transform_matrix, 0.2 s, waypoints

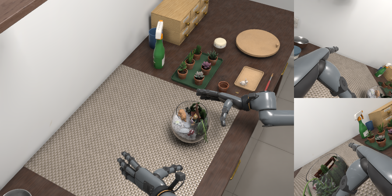R 553 -219 114, 48 77 -43, 85 -53 1, 96, tips 17 -37 106, 34 145 94, 6 153 102, -22 144 97. L 579 172 244, 22 -88 -43, -97 -24 -1, 96, tips 23 34 111, 33 -140 100, 6 -153 101, -22 -142 99. Camera 252 740 1206, 36 -59 -72, -86 -50 -2
right matrix: 0.220 0.848 0.482 0.553 0.365 -0.530 0.766 -0.219 0.905 0.007 -0.426 0.114; gripper: 0.096; thumb: 0.017 -0.037 0.106; index: 0.034 0.145 0.094; middle: 0.006 0.153 0.102; ring: -0.022 0.144 0.097
left matrix: 0.097 -0.970 0.224 0.579 -0.414 -0.244 -0.877 0.172 0.905 -0.007 -0.425 0.244; gripper: 0.096; thumb: 0.023 0.034 0.111; index: 0.033 -0.140 0.100; middle: 0.006 -0.153 0.101; ring: -0.022 -0.142 0.099

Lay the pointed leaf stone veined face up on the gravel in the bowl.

right matrix: 0.222 0.849 0.480 0.577 0.357 -0.529 0.770 -0.183 0.907 0.000 -0.420 0.093; thumb: 0.017 -0.036 0.108; index: 0.033 0.145 0.094; middle: 0.006 0.152 0.102; ring: -0.021 0.143 0.098
left matrix: 0.098 -0.971 0.220 0.579 -0.411 -0.241 -0.879 0.172 0.906 -0.005 -0.422 0.244; thumb: 0.022 0.034 0.111; index: 0.033 -0.140 0.099
